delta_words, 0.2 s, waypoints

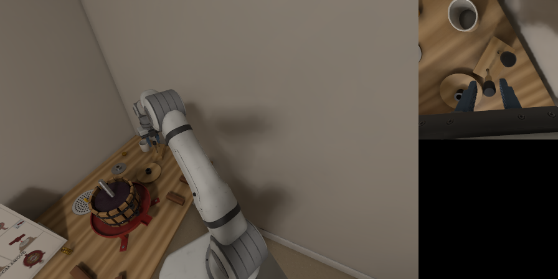R -314 630 649, 1 100 0, 80 0 59, 39. Base. Camera 765, 0 68 73, 100 0 0

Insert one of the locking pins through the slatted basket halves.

R up 1 tipaway 0 close 3 B501500500
